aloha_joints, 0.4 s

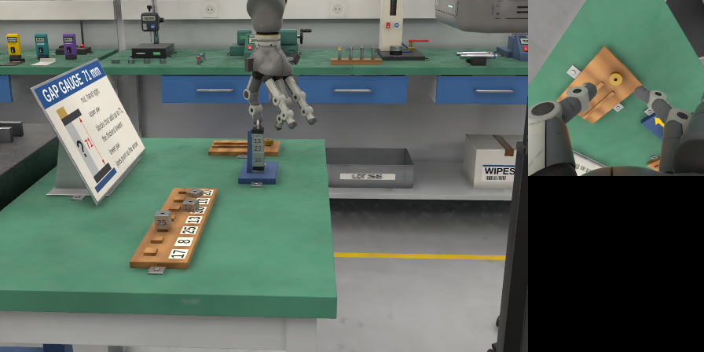R joints 51 58 22 101 -49 34 -142, 509 -291 932, 0 0 -100, -66 75 0, 57, tips 0 -41 176, 30 125 157, 0 39 178, -30 125 157. Torso joints 979. Base. Camera 441 1365 1298, 5 -95 -30, -100 -5 -1
[0.884, 1.016, 0.385, 1.761, -0.860, 0.592, -2.471, 0.37, 0.000, -0.041, 0.176, 0.030, 0.125, 0.157, 0.000, 0.039, 0.178, -0.030, 0.125, 0.157, 0.979, 0.000, 0.000, 0.000]

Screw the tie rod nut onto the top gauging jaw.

[0.885, 1.015, 0.385, 1.761, -0.860, 0.591, -2.471, 0.23, 0.000, -0.031, 0.176, 0.030, 0.124, 0.157, 0.000, 0.028, 0.178, -0.030, 0.125, 0.156, 0.979, 0.000, 0.000, 0.000]
